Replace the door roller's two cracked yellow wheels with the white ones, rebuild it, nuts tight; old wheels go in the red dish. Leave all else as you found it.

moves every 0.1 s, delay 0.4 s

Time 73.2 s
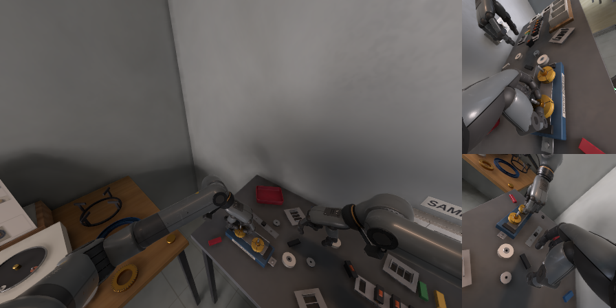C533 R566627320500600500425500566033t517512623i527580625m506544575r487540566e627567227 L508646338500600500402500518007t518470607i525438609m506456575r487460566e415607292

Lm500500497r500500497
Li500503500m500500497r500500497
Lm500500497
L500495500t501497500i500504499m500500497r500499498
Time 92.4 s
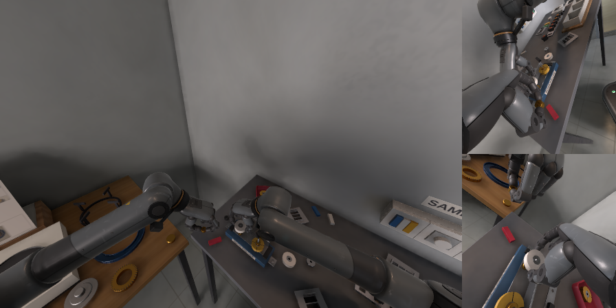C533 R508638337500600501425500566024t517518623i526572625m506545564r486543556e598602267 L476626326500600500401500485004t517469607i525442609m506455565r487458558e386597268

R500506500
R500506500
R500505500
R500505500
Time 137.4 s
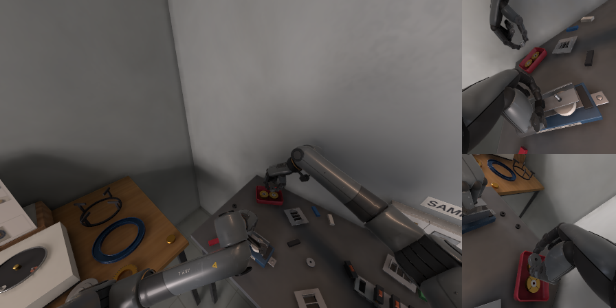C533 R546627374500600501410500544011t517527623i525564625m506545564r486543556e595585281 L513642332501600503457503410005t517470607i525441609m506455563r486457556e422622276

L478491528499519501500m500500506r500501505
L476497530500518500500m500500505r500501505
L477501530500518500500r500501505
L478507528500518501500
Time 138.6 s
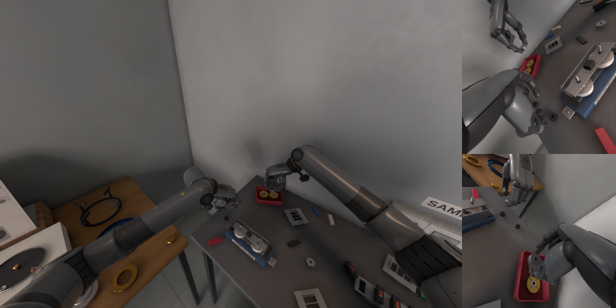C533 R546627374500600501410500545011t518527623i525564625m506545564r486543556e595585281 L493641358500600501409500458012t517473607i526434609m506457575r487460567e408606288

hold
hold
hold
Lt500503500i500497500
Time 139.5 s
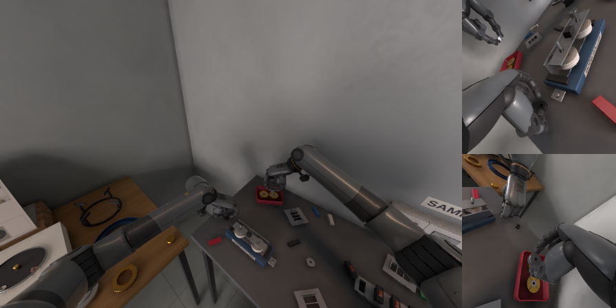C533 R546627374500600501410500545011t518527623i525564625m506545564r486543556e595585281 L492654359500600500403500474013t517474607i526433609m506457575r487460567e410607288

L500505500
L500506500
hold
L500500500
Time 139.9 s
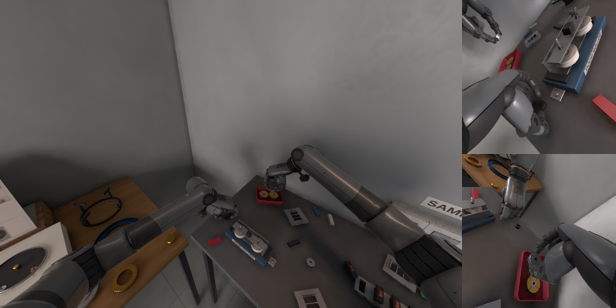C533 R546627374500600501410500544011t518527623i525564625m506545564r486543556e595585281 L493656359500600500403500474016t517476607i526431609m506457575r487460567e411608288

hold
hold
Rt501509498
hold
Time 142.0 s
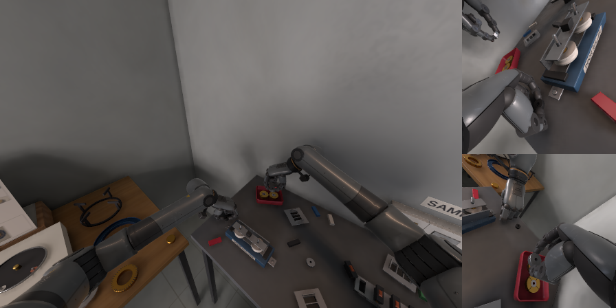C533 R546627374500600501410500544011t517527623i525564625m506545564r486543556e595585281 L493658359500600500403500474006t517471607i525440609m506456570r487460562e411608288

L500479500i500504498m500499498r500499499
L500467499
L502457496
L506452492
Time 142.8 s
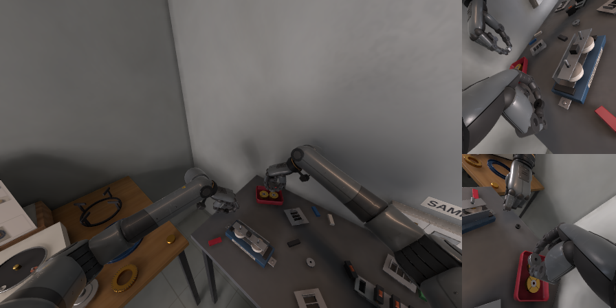C533 R546627374500600501410500544011t517527623i525564625m506545564r486543556e595585281 L494638357500600501403500474007t517471607i525440609m506455565r487459559e408603291

L522511471
L513516483
L505512493
hold
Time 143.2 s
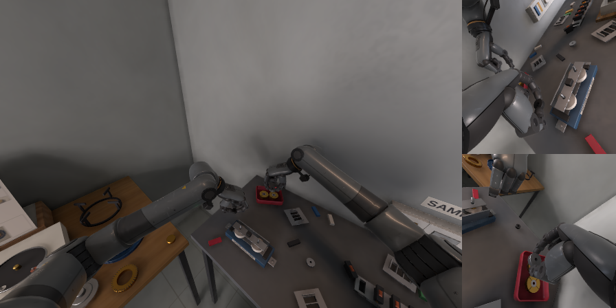C533 R546627374500600501410500544011t517527623i525564625m506545564r486543556e595585281 L503630345500600501403500474007t517471607i525440609m506455565r487459559e409603291

hold
hold
L500501499
L499503499
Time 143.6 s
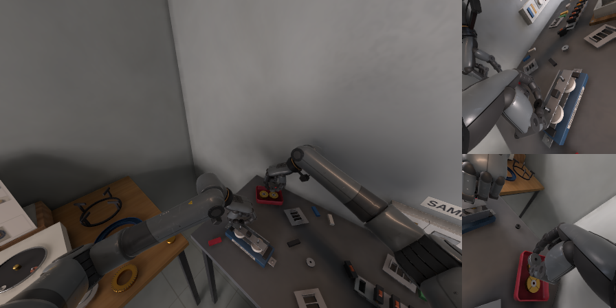C533 R546627374500600501410500544011t517527623i525564625m506545564r486543556e595585281 L508635339500600501403500474007t517471607i525440609m506455565r487459559e410607289

L499505499
L499506499
L499505499
L499505499
L500505500
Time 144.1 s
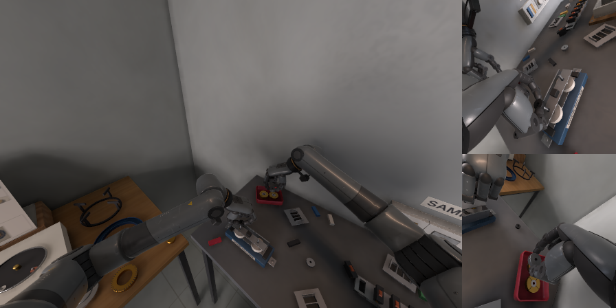C533 R546627374500600501410500544011t517527623i525564625m506545564r486543556e595585281 L508636338500600500403500474007t517471607i525440609m506455565r487459559e410607288

L500506500
L500505500
L500505500
L500505499
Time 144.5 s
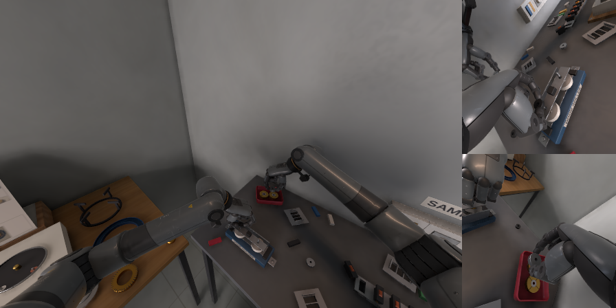C533 R546627374500600501410500545011t517527623i525564625m506545564r486543556e595585281 L507639338500600500403500474007t517471607i525440609m506455565r487459559e410608287

L500506499
L500506500
L500506500
hold
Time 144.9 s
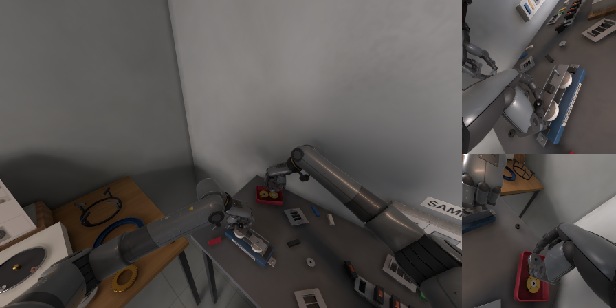C533 R546627374500600501410500545011t517527623i525564625m506545564r486543556e595585281 L507641338500600500403500474007t517471607i525440609m506455565r487459559e410609287

hold
L500500500
hold
hold
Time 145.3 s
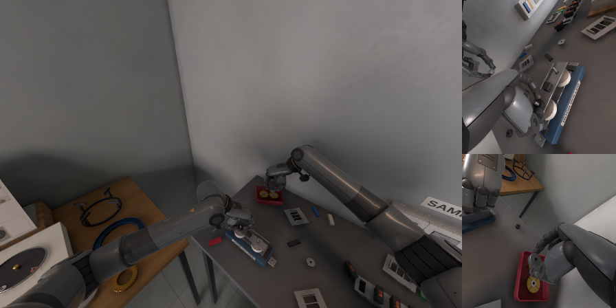C533 R546627374500600501410500544011t517527623i525564625m506545564r486543556e595585282 L507643338500600501403500474007t517471607i525440608m506455565r487459559e410609286

hold
hold
hold
L500500500t501499500i500502499
L500499500t500499500i500501500
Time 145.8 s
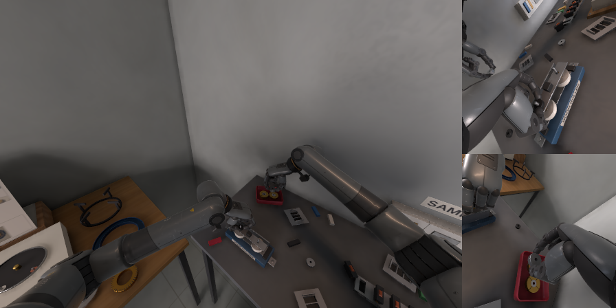C533 R546627374500600501410500544011t517527623i525564625m506545564r486543556e595585281 L507643338500600500403500474007t517471607i525440609m506455565r487459559e410609286

Lt500501500i500499500
L500497500t500502500i500498500
L500489500t500503500i500498500
L500481501t500503500i500497500
L499476509500503500500i500496500m500500502r500500501
L497475520500505500500m500501505r500501504
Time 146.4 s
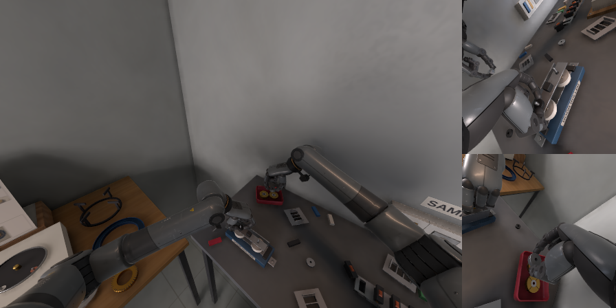C533 R546627374500600501410500544011t517527623i525564625m506545564r486543556e595585281 L507643338500600500403500474008t517471607i525439609m506455565r487459559e410609286

L495481534500507501500m500500506r500501505
L494489546500508500500i500499500m500500506r500501505
L494498551500508500500m500500505r500500504
L494506550500508500500t501500500
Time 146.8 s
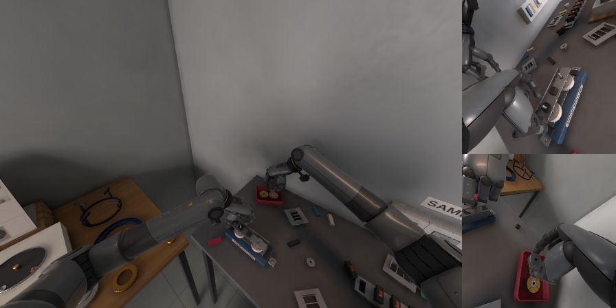C533 R546627374500600501410500544011t517527623i525564625m506545564r486543556e595585282 L507636340500600501403500476013t517474607i526435609m506455566r487459559e410607289

L495518544500508500500r500500502
R499500498 L495530537501508500500
R493500493 L496540525501508500500
R485500486500499500500 L498544513501507500500
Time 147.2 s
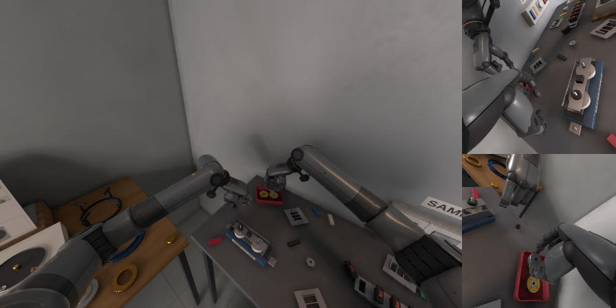C533 R546627374500600501410500545011t517527623i525564625m506545564r486543556e595585281 L505630358500600500401500487014t517475607i526433609m506456573r487460565e416600299

R475501476 L499538505501504501500
R469501469500498500500 L499527501501502501500
R465502465 L499514499501501500500
R463502464500498500500
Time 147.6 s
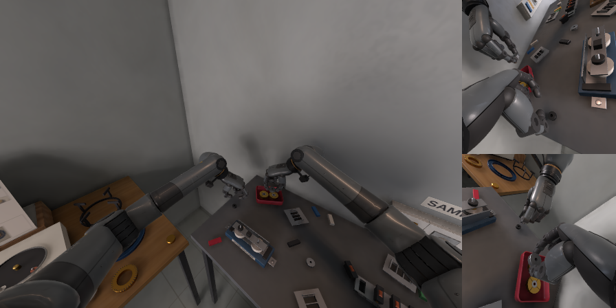C533 R544627373500600501410500544011t517527623i525564625m506545564r486543556e595586281 L503642374500600500400500500014t517475607i526433609m506456575r487460567e427597305

R463503464500498500500
R464503465499498500500
R465503466499498501500
R466503468500498501500
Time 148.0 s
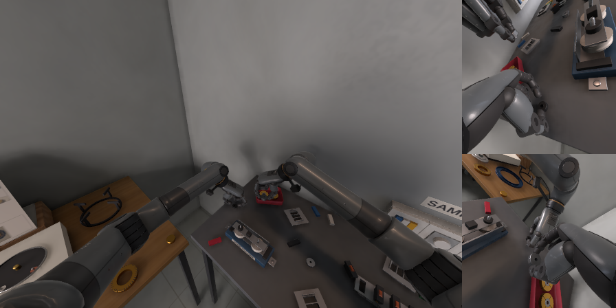C533 R532628361500600501409500542011t517527623i525564625m506545564r486543556e598590276 L502654375500600500400500504014t517475607i526433609m506456575r487460567e431600305

R473504475
R482505483
R492504491
hold
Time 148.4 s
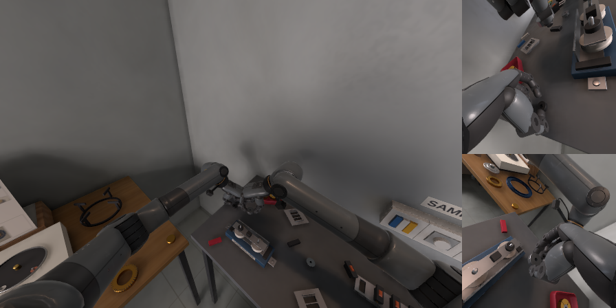C533 R514629344500600501408500540011t517527623i525564625m506545564r486543556e598596272 L502654375500600501400500504014t517475607i526433609m506456575r487460567e431600305

hold
R500499500
L500500500
R501501499
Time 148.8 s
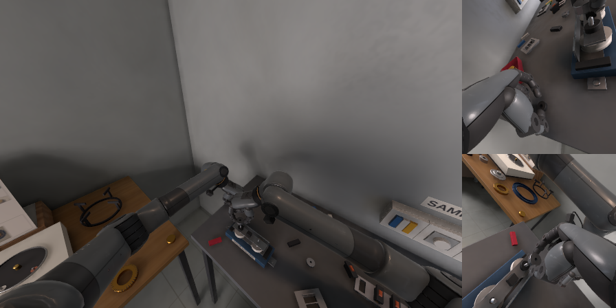C533 R507631338500600501408500539011t517527623i525564625m506545564r486543556e597598272 L502654375500600501400500504014t517475607i526433609m506456575r487460567e431600305

R502503498
R502505497
R501505498t502508499i499490497
R501505499
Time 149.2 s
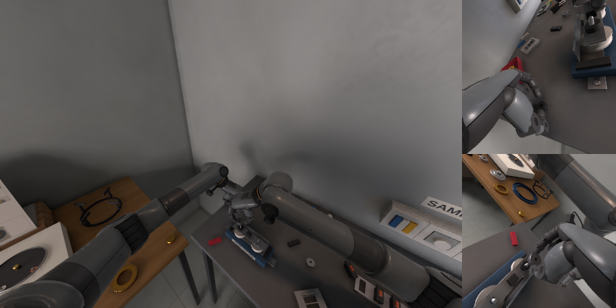C533 R507631338500600501408499539011t517527623i525564625m506545564r486543556e597598272 L502654375500600501400500504014t517475607i526433609m506456575r487460567e431600305

R500506500
R500506500
R500505500
R500504500
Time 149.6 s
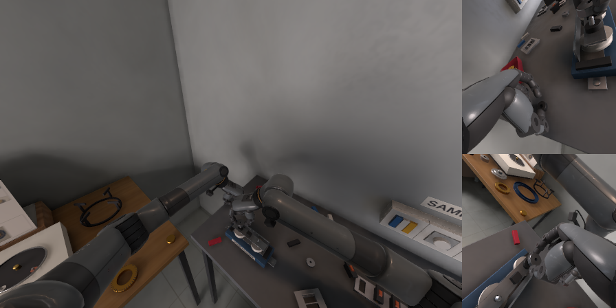C533 R508633337500600501408499539012t517526624i525564625m506545564r486543556e597599271 L502654375500600501400500504014t517475607i526433609m506456575r487460567e431600305

hold
hold
R501501499500508500500
R501501499500516500500
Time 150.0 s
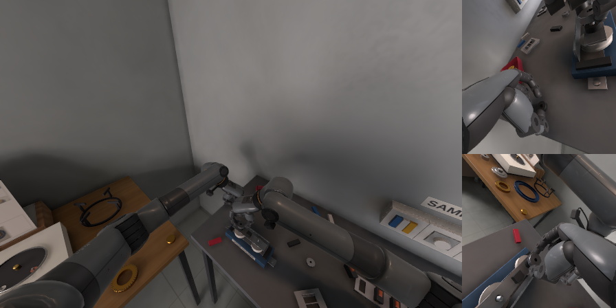C533 R508635337500600501408499539012t517526624i525564625m506545564r486543556e597600270 L502654375500600501400500504014t517475607i526433609m506456575r487460567e431600305

R501501499500519500500
R501501499500519500500
R501501499500519500500
R501501499500518500500
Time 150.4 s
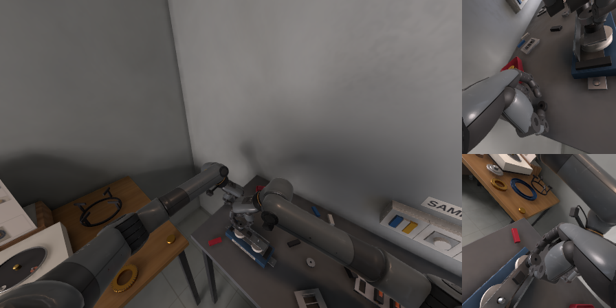C533 R508636337500600501411499546012t517526624i525564625m506545564r486543556e597600269 L502654375500600501400500504014t517475607i526433609m506456575r487460567e431600305

R500501499500511500500
hold
hold
Rt502507499i500493498
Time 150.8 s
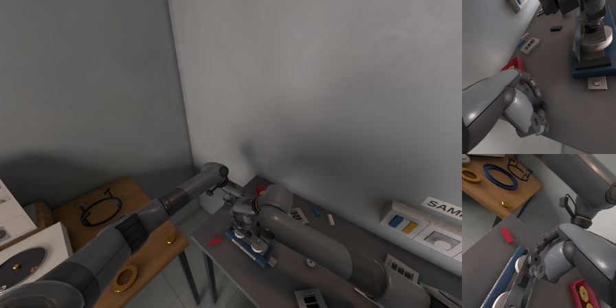C533 R508636337500600501428499569011t517526624i525564625m506545564r486543556e596604266 L502654375500600501400500504014t517475607i526433609m506456575r487460567e431600305

R500500499t501502500i500498500
R497498495t500499500i500501500
R495497490t500499500i500501500
R501498482t500498500i500501500
R510499480t500497500i500502500
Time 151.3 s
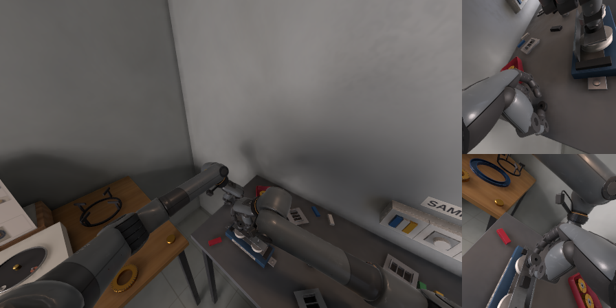C533 R508636337500600501432499573012t517526624i525564625m506545564r486543556e595606265 L502654375500600501400500504014t517475607i526433609m506456575r487460567e431600305

R509499498t500496500i500503500
R506499519i500502499
R515500524
R523500520
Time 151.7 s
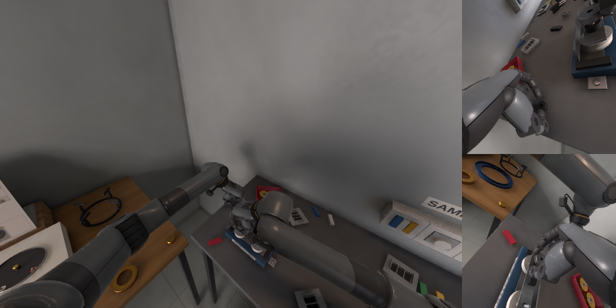C533 R509635330500600501432499573016t517524624i525568625m506545564r486543556e598607261 L503654375500600501400500504014t517475607i526433609m506456575r487460567e431600305

R503500522i499493499
R478499524i499493499
R475499506i500498500m500499504r500499503
R485500484t500501500i500501501m500500506r500499505
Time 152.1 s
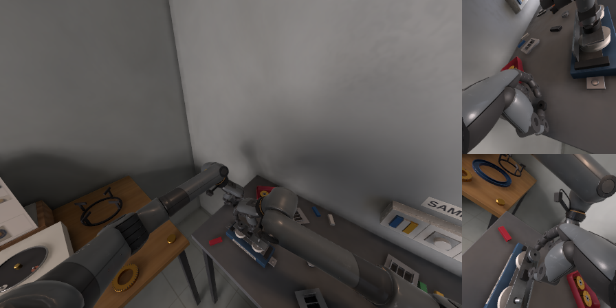C533 R515635337500600501432500573022t517521624i526575625m506545564r486543556e600605262 L503655375500600500400500504014t517475607i526433609m506456575r487460567e432600305

R485500480m500500506r500499505
R480500483t505503500i500501500m500500505r500499505e492503503
R498499479t506507500r500499503 L500499499
R521499476t504508499
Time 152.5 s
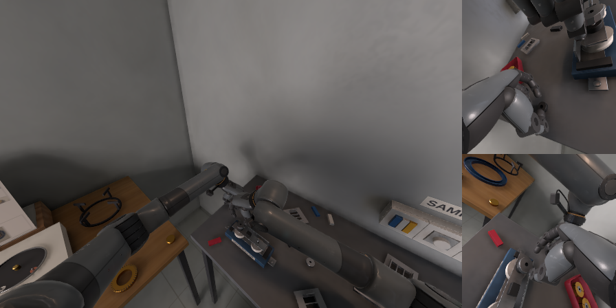C533 R508635341501600501432500573020t514520624i526569624m506544566r487542558e593605268 L503654375500600501400500504014t517475607i526433609m506456575r487460567e431600305

R522501494t501503499m500500501r500499502
R513500516t499500500m500500502r500499502
R516500521r500500502
R522500518
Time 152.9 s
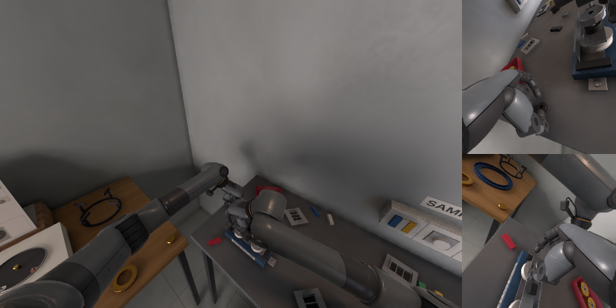C533 R508635331501600501432499573018t518522624i526570625m506544572r487541563e598606262 L503655375500600501400500504014t517475607i526433609m506456575r487460567e432600305

R502501521i500494499
R477500523i499494500 L503499499
R475499505i500498500 L501499499
R486500484i500501500m500500501r500500501
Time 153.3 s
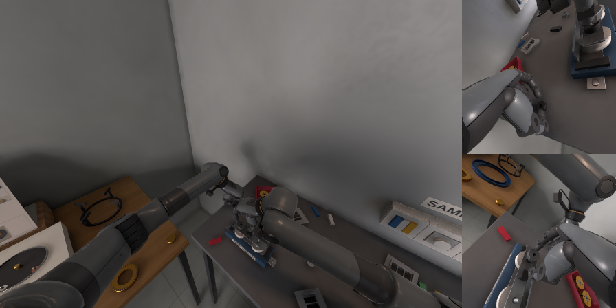C533 R513635336500600501432499573021t517522624i526576625m506544574r487540565e599605263 L503654375500600501400500504014t517475607i526433609m506456575r487460567e432600305

R485500479i500501500
R479500482t506502500
R498500479t507507500
R522501476t505508499 L497501501
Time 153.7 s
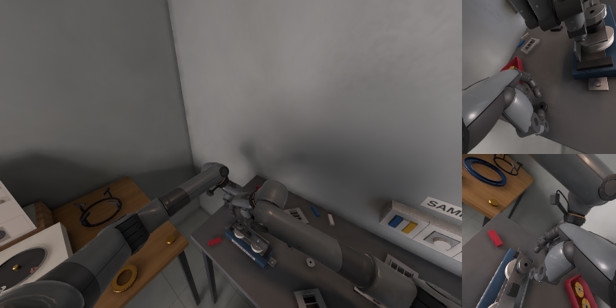C533 R508635341501600501432500573018t513522624i526569625m506544574r487541566e593604269 L503655375500600500400500504014t517475607i526433609m506456575r487460567e431600305

R523501494t501502500
R513499516t499500500
R516499520t498499500
R522500518
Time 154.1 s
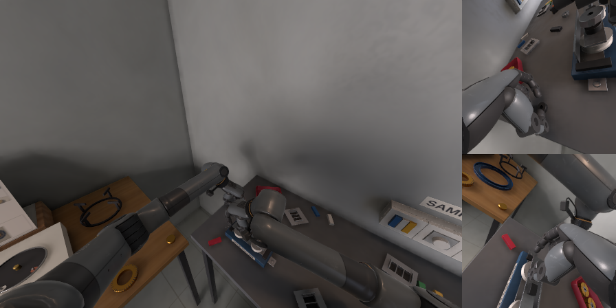C533 R506635332501600501432500573019t518522624i526571625m506544575r487541567e594607266 L503654375500600501400500504014t517475607i526433609m506456575r487460567e432600305

R501502521i499493499
R477501524 L503499499
R475499506i500499500 L501499500
R486499484
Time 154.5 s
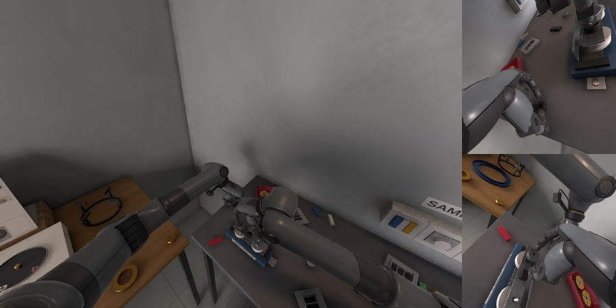C533 R513634336500600501432499573021t517523624i526576626m506544575r487541567e599605263 L503655375500600501400500504014t517475607i526433609m506456575r487460567e432600305

R485500479i500501500
R479500481t505501500 L501498498
R498501478t507506500
R522502476t505507500 L496501501
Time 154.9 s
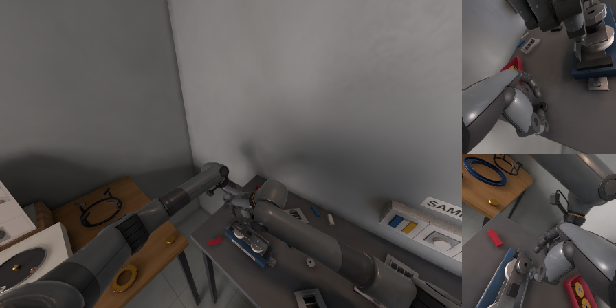C533 R508635341501600501432500573018t514522623i526570625m506544575r487541567e593604269 L503655375500600500400500504014t517475607i526433609m506456575r487460567e432600305

R522501494t501502500
R513499516t499500500 L503499499
R516499521
R522501518
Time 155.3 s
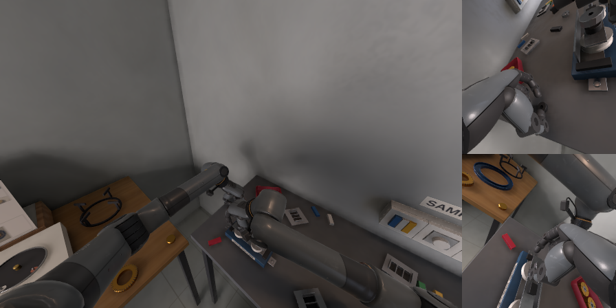C533 R508635331501600501432500573018t518522624i526570625m506544575r487541567e598607262 L503655375500600501400500504014t517475607i526433609m506456575r487460567e432600305

R501502521i499494500
R477501524 L502500499
R475499506i500499500
R486500484
